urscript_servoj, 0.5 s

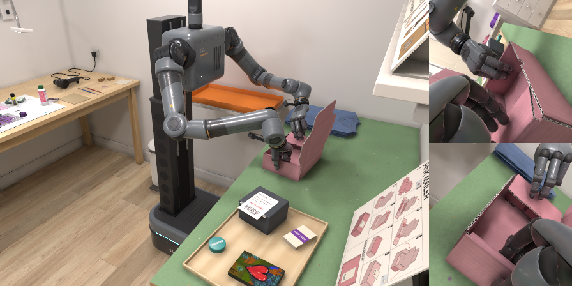R joints 24 34 -23 95 71 -80 -55, 545 -151 41, 2 0 -100, 8 100 0, 4, tips 14 38 123, 25 59 122, 6 58 122, -14 43 56. L joints 19 39 -31 110 68 -51 -60, 559 66 83, 44 -20 -88, 1 98 -22, 32, tips 16 -21 124, 25 -68 125, 6 -71 124, -13 -41 62. Torso joints 676. Base. Camera 905 -1202 741, -47 74 -49, 84 53 1
servoj([0.4245, 0.5985, -0.4027, 1.6645, 1.2462, -1.4040, -0.9565]) # right
rq_move(245) # right
set_thumb([0.014, 0.038, 0.123]) # right
set_index([0.025, 0.059, 0.122]) # right
set_middle([0.006, 0.058, 0.122]) # right
set_ring([-0.014, 0.043, 0.056]) # right
servoj([0.3361, 0.6818, -0.5420, 1.9254, 1.1863, -0.8977, -1.0412]) # left
rq_move(170) # left
set_thumb([0.016, -0.021, 0.124]) # left
set_index([0.025, -0.068, 0.125]) # left
set_middle([0.006, -0.071, 0.124]) # left
set_ring([-0.013, -0.041, 0.062]) # left
set_torso([0.676])
set_base([0.000, 0.000, 0.0000])

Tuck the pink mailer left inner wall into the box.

servoj([0.4280, 0.5870, -0.4069, 1.6231, 1.2593, -1.4022, -0.9662]) # right
rq_move(255) # right
set_thumb([0.021, 0.070, 0.107]) # right
set_index([0.024, 0.052, 0.120]) # right
set_middle([0.006, 0.048, 0.117]) # right
servoj([0.3459, 0.6701, -0.5604, 1.8908, 1.1852, -0.8932, -1.0563]) # left
rq_move(175) # left
set_thumb([0.016, -0.023, 0.124]) # left
set_index([0.025, -0.069, 0.125]) # left
set_middle([0.006, -0.072, 0.124]) # left
set_ring([-0.013, -0.041, 0.064]) # left
set_torso([0.675])
set_base([0.000, 0.000, -0.0003])
